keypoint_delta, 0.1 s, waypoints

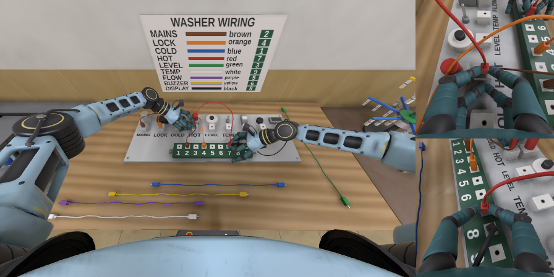R 114 515 326, -68 71 17, 24 1 97, 8, tips 19 -11 131, 19 12 130, -19 56 133, -19 -59 132. L -86 513 450, 70 71 -2, 0 -2 -100, 7, tips 19 12 130, 19 -11 130, -19 -4 130, -19 5 130. Base. Camera 561, 0 81 58, 100 0 0

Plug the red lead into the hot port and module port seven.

R498502501504501505501501490t500516493i500474485m500500500r500500500 L502504500499501506499501492t500477487i500533479m500533475r500467475 B500500500
